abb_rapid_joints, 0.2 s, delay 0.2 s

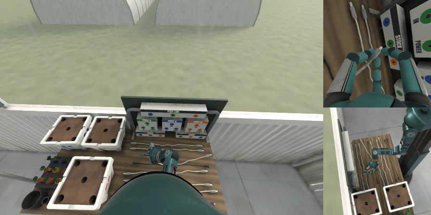R joints 19 -7 98 45 -92 7, 452 31 852, 75 27 -60, 57 -73 38, 16, tips 0 -15 155, 18 11 153, -11 6 152. Torso joints 759. Base. Camera 108 -8 1652, 67 -7 -74, -10 -100 0
MoveAbsJ [19.2,-7.5,98.1,45.3,-91.9,7.1], vmax, fine, tool0;
g_MoveTo 16.0;
Set_thumb [0.0,-15.1,154.7];
Set_index [18.5,10.7,152.5];
Set_middle [-10.8,6.2,151.7];
Set_torso [758.5];
Set_base [0.0,0.0,0.0];

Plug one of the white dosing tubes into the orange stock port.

MoveAbsJ [19.4,-12.0,103.7,42.9,-80.7,19.7], vmax, fine, tool0;
g_MoveTo 1.2;
Set_thumb [0.0,4.1,145.5];
Set_index [17.7,10.3,152.6];
Set_middle [11.5,-6.6,136.4];
Set_base [-0.1,0.0,0.0];
